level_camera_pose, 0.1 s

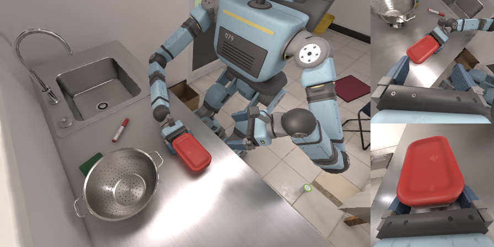R -9 673 390, 56 37 -74, -79 0 -61, 94. L 159 465 324, -77 59 27, 26 -10 96, 94. Camera 699, 0 80 60, 100 0 0
R498668347556537426421500439094 L540616331423559527526490596094

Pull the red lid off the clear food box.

L534628325432563539546495589094
